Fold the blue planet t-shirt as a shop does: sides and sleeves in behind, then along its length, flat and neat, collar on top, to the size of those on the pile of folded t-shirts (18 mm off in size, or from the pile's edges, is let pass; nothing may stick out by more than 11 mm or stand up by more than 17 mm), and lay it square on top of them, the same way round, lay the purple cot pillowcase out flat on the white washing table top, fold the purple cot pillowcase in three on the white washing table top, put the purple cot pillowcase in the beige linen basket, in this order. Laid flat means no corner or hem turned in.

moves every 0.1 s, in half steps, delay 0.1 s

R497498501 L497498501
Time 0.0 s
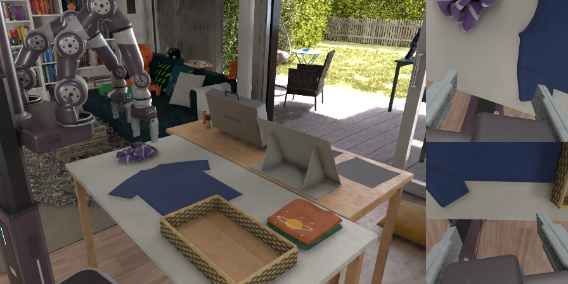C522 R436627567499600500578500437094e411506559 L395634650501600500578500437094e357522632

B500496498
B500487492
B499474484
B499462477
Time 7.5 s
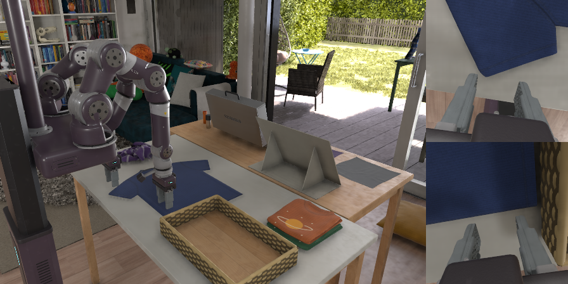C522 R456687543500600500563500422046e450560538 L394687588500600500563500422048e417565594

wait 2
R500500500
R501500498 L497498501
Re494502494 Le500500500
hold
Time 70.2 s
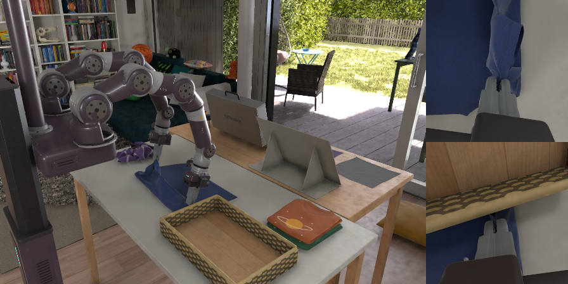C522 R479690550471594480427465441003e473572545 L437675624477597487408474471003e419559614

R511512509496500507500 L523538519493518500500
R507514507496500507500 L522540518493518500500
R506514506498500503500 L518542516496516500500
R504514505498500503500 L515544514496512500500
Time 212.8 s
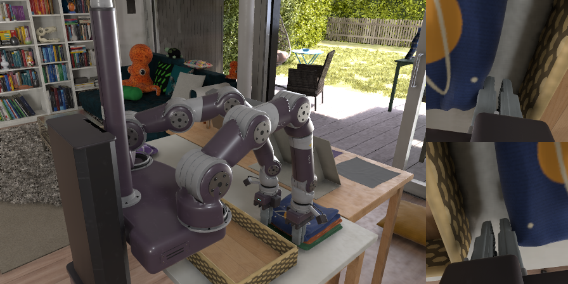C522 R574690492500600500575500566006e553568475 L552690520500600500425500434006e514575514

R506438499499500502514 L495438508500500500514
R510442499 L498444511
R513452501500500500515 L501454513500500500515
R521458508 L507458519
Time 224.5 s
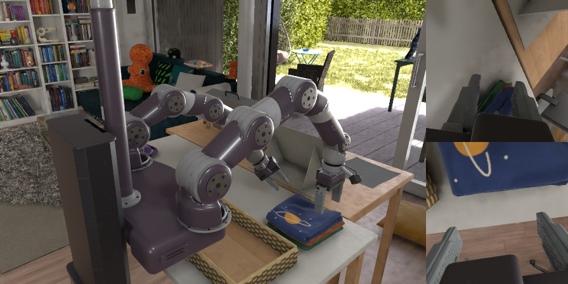C522 R597661500500600500575500566094e554558469 L577681574568573503573433493040e497589545

L503498495491508485500
L501500494496520483500
L501502491497524482500
L503502492497524482500
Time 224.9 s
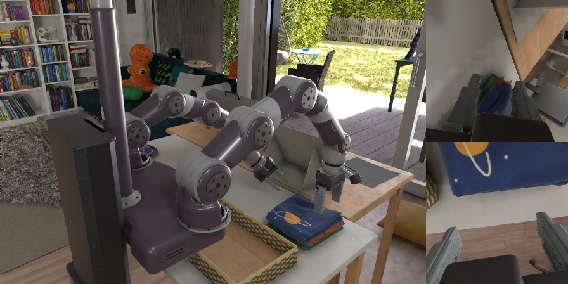C522 R597661500500600500575500566094e554558469 L578681573575566494565424495040e495594547

L501504491498522485500
L501504491497518486500
L500502493497514489500
L500502496500510493500
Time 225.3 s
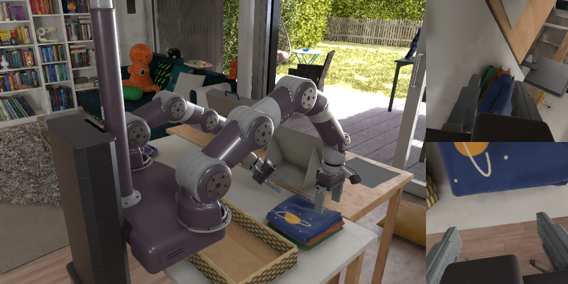C522 R597661500500600500575500566094e554558469 L579682571580555479554417487040e493604551

L499500497500504496500
hold
hold
L500498496
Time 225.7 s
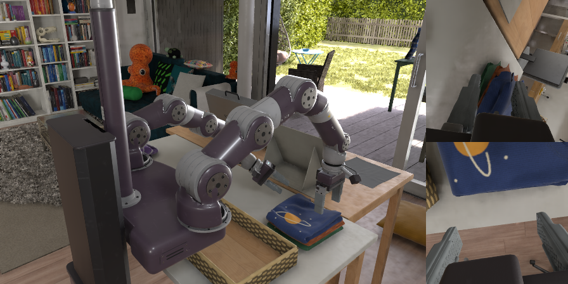C522 R597661500500600500575500566094e554558469 L579683571581553476551415485040e493605551

L503498492
L506500490
L508500486
L511500483
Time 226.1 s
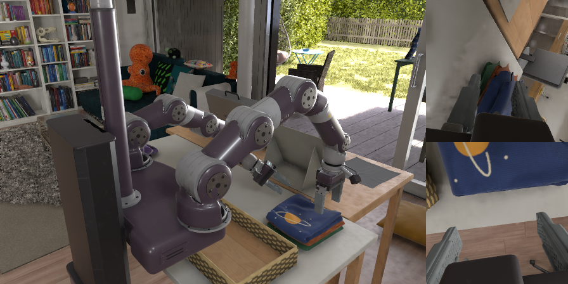C522 R597661500500600500575500566094e554558469 L580683570581553476551415485040e493606551

L511500483
L510502485
L508502486
L507500488
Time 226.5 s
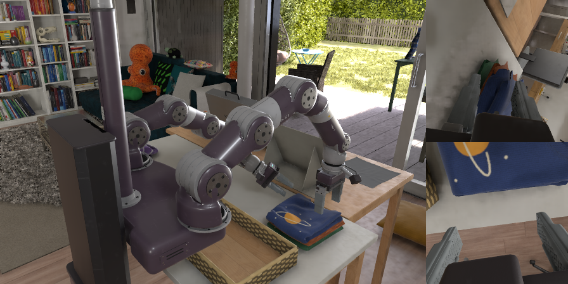C522 R597661500500600500575500566094e554558469 L583683566581553476551415485040e495607549

L504498493
L500496496
hold
hold
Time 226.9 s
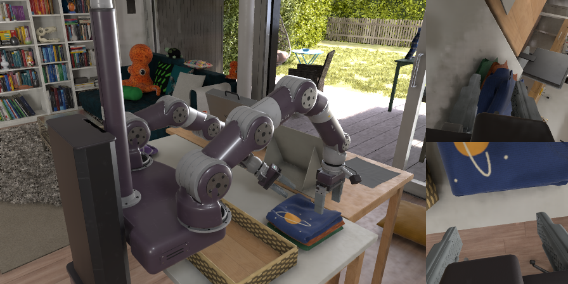C522 R597661500500600500575500566094e554558469 L584684565581553476551415485040e496607548

hold
L499498497
L501498494
L504498493
L505498492
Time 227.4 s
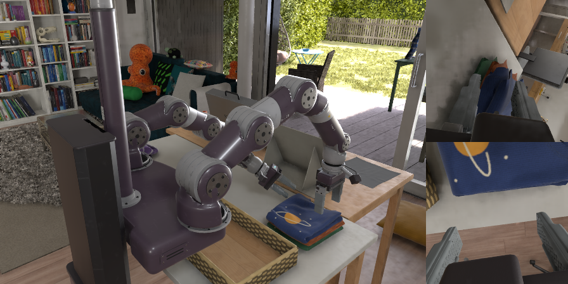C522 R597661500500600500575500566094e554558469 L585684564581553476551415485040e496607547

L506498487
L506498487
L507498488
L507498488
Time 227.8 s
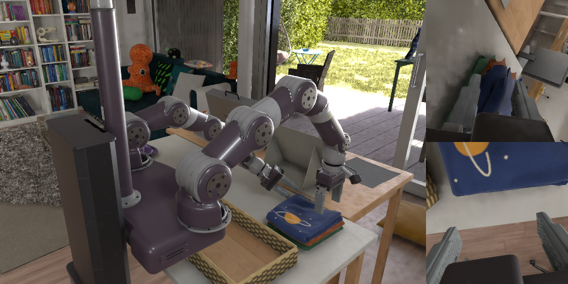C522 R597661500500600500575500566094e554558469 L586684562581553476551415485040e497607546

L507498488
L507498488
L507498488
L507498488
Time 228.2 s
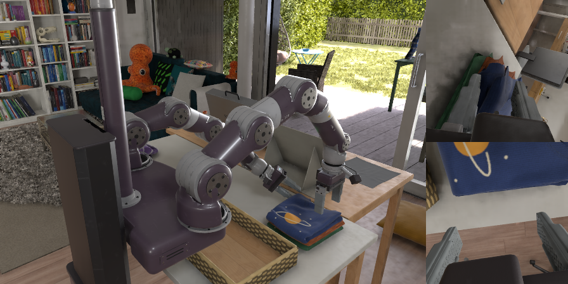C522 R597661500500600500575500566094e554558469 L589684560581553476551415485040e498608544

L507498488
L506498487
L505496489
L506496490
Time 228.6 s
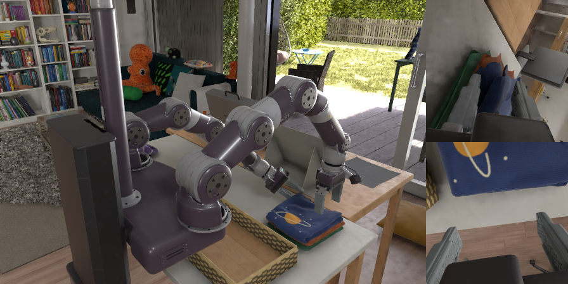C522 R597661500500600500575500566094e554558469 L591684557581553476551415485040e499608543

L505498492
L501498494
hold
hold
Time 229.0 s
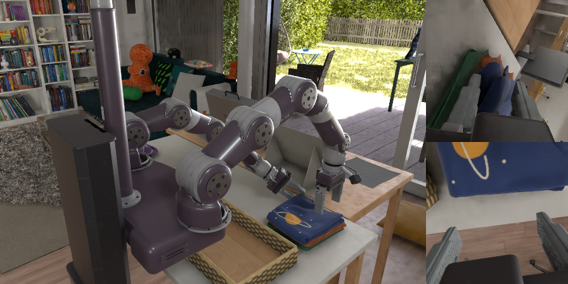C522 R597661500500600500575500566094e554558469 L592684556581553476551415485040e500609542

hold
hold
L499498497
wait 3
L496498500
L493498503
L490498508
L488496511
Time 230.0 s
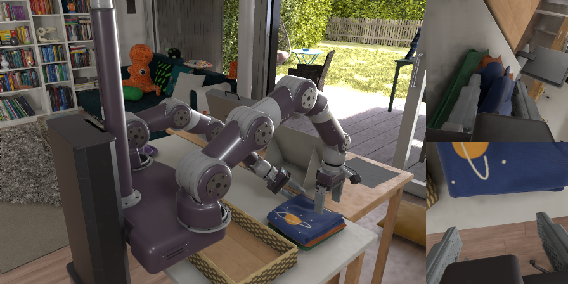C522 R597661500500600500575500566094e554558469 L592684557581553476551415485040e499609543

L485496512
L485498512
L484498514
L484496514
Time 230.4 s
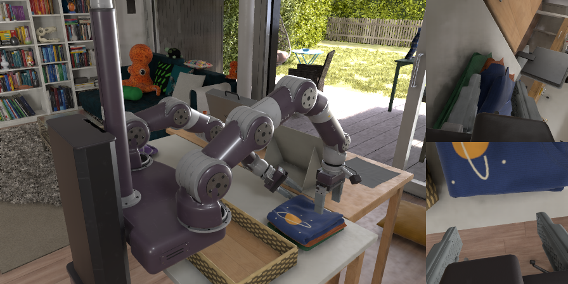C522 R597661500500600500575500566094e554558469 L589684559581553476551415485040e498608544

L484496514
L485498512
L485498512
L486498510
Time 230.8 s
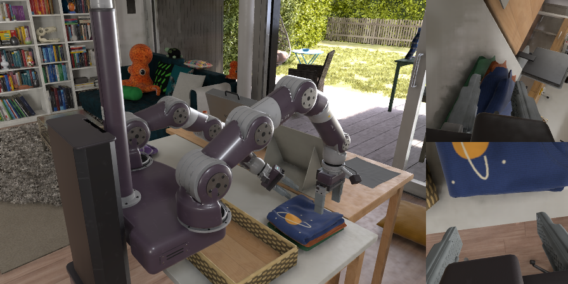C522 R597661500500600500575500566094e554558469 L586684562581553476551415485040e497608546

L490496508
L492496505
L494498501
hold
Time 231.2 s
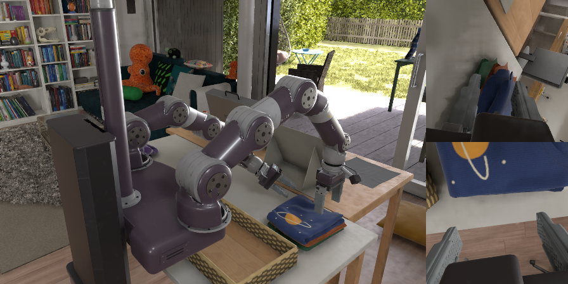C522 R597661500500600500575500566094e554558469 L584684565581553476551415485040e496607547

hold
hold
R501498498501506498496
R507500497503512499489
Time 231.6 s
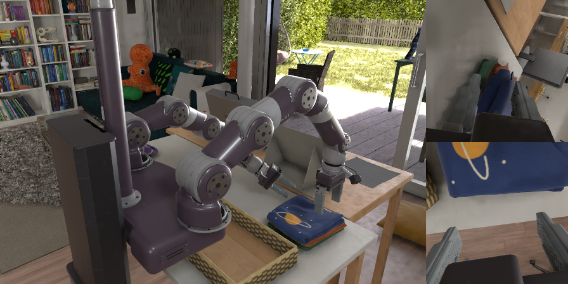C522 R597661500500600500575500566091e554558469 L584684565581553476551415485040e496607547

R513504499504518500500
R517506499506524499492
R520508498508530498500
R520508498508532498491
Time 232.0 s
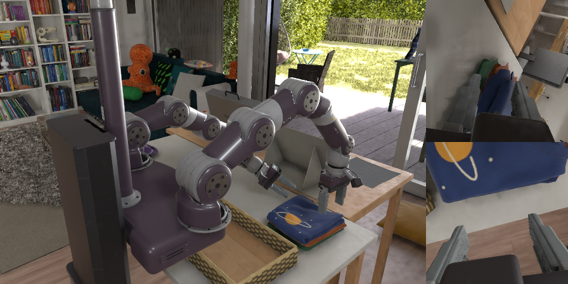C522 R601662500501600504585497553075e556559469 L584684565581553476551415485040e496607547

R522510499508532498500
R521510501508534498491
R521512501508534498500
R521512501508532498491
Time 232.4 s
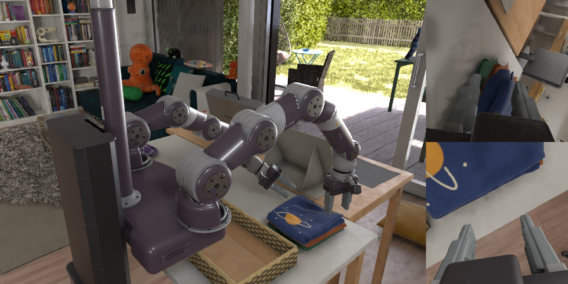C522 R606665500503600509596494529057e559562467 L584684565581553476551415485040e496607547

R518512502508532498500
R518512504508532498492
R517512506508532498500
R516512505508534498493
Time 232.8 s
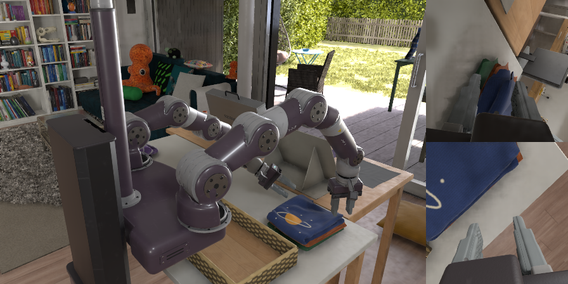C522 R611668501507599514600492504040e561566466 L584684565581553476551415485040e496607547

R515512507512532500500
R515512510515530502494
R517514511514530504500
R517514511514530504494
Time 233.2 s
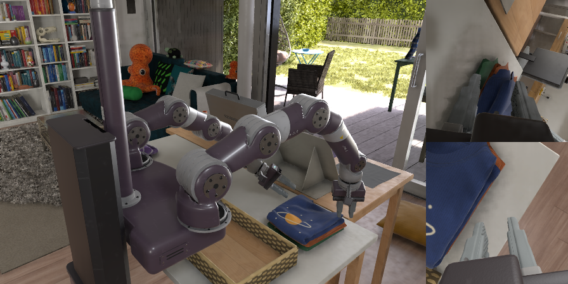C522 R615672503510597520598494479027e563569466 L584684565581553476551415485040e496607547

R518514513517530503500
R518514513517530503494
R516516512514530504500
R515516514514530504495
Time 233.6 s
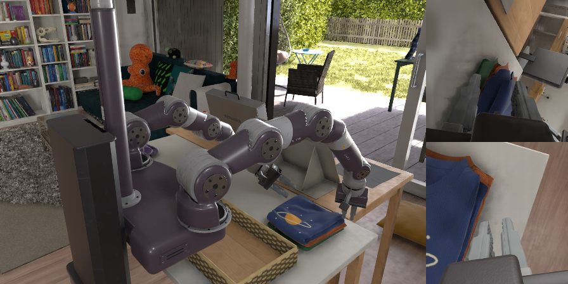C522 R619676506512595529590502456015e565575465 L584684565581553476551415485040e496607547

R513518513517530503500
R512520510517530503497
R511522509515530502500
R509524508515530502495
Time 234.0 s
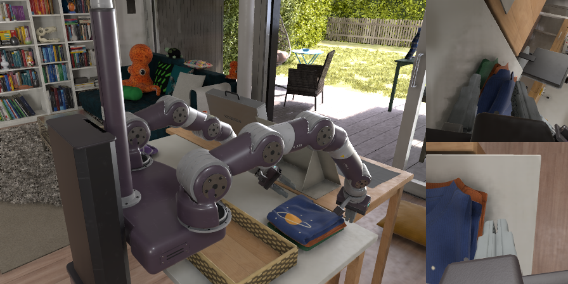C522 R623680509517592536577511437004e567580464 L584684565581553476551415485040e496607547

R506530506512524503500
R502536504508516503500
R498542503504508500500
R498544503
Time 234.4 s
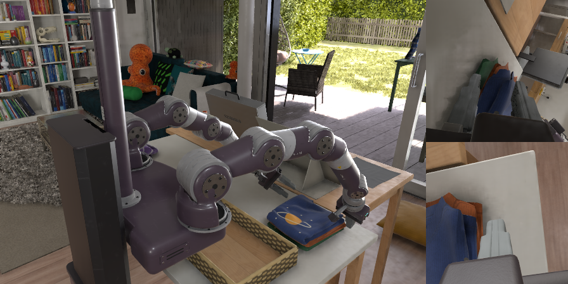C522 R624688510520590540566518427000e567587464 L584684565581553476551415485040e496607547

R496538502
R496526502
R497512501
hold
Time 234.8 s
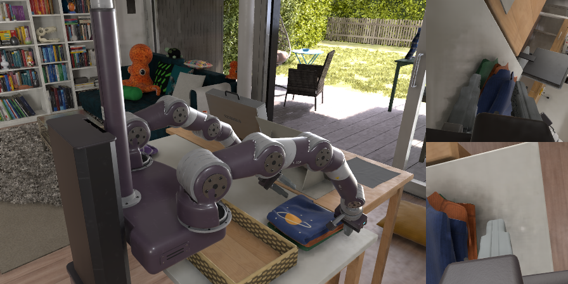C522 R624696511521589540565518426000e568595465 L584684565581553476551415485040e496607547

hold
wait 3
R497496498
hold
hold
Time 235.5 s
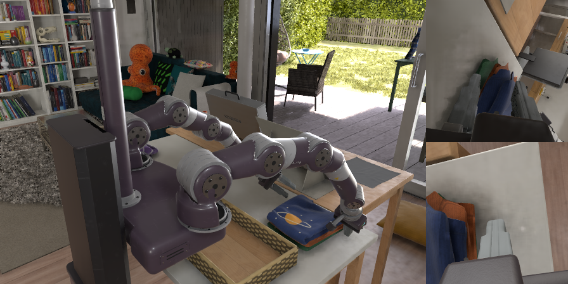C522 R624696511521589540566517426000e568596465 L584684565581553476551415485040e496607547

hold
R496496500
R494496501
R492498505
R492498505
R490498505
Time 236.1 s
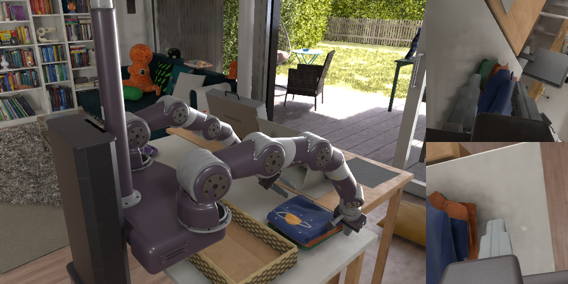C522 R623696512521589540566517427000e567596465 L584684565581553476551415485040e496607547

R490498505
R491498506
R491498506
R490498505
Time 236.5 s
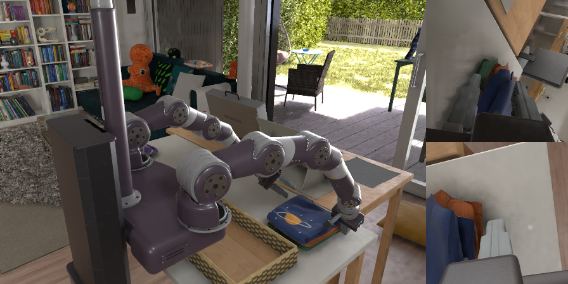C522 R622696513521589540566517427000e567595466 L584684565581553476551415485040e496607547

R490498505
R490498505
R491498506
R492498505
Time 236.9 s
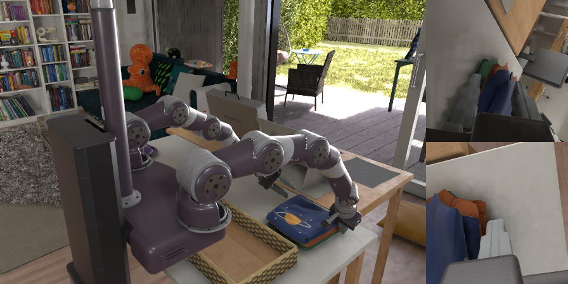C522 R621696515521589540565517426000e566595468 L584684565581553476551415485040e496607547

R493496503
hold
hold
hold
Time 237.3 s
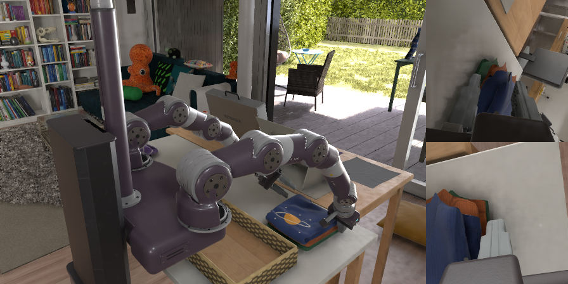C522 R620696515521589540565517426000e566594468 L584684565581553476551415485040e496607547

L500498500
L504498500
L507498500
L510500499
L513500499
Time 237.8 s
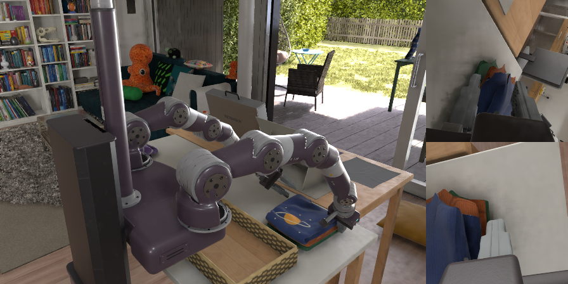C522 R620696515521589540566517426000e566594468 L586684565581553476551415485040e496608547

L514500497
L513498494
L511498493
L510498492
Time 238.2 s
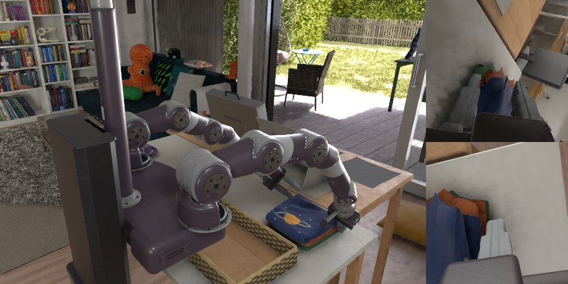C522 R620696515521589540566517426000e566594468 L589684564581553476551415485040e497611547

L509498489
L510496488
L508498486
L507498488
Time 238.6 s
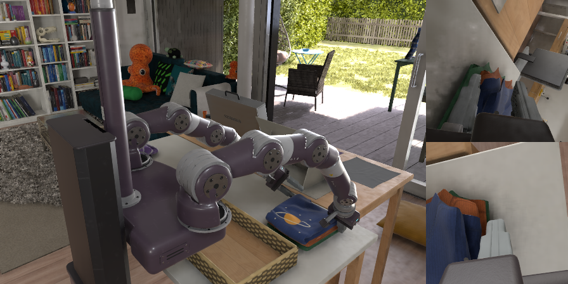C522 R620696515521589540566517426000e566594468 L592684562581553476551415485040e499612545

L506496490
L505494492
L503496492
hold
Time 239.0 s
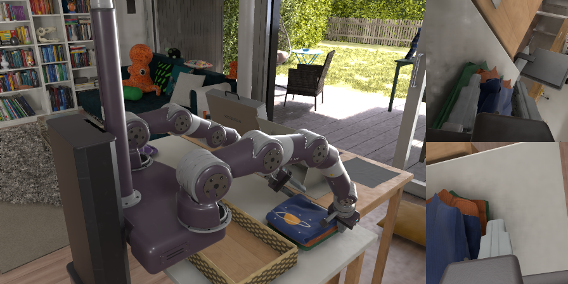C522 R620696515521589540565517426000e566594468 L594684560581553476551415485040e500613544

hold
hold
hold
hold
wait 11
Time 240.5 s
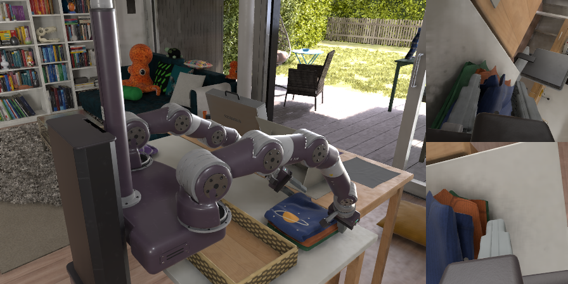C522 R620696515521589540565517426000e566594468 L594684560581554476551416485040e500613544

hold
hold
hold
hold
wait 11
